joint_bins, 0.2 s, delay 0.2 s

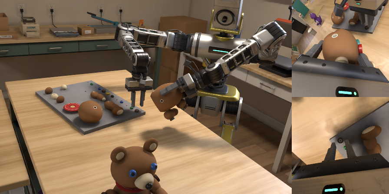R joints 106 62 -112 102 -84 81 1, 438 -313 56, 0 0 -100, 61 -79 0, 29. L joints 121 -4 -138 79 -136 -14 37, 530 -168 155, 29 -79 -55, -75 17 -64, 98. Torso joints 357. Base. Camera 1607 17 625, -89 -22 -40, -28 96 8

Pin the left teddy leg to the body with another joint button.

125 128 127 127 126 125 128 68 128 128 128 128 128 128 128 204 128 128 128 128
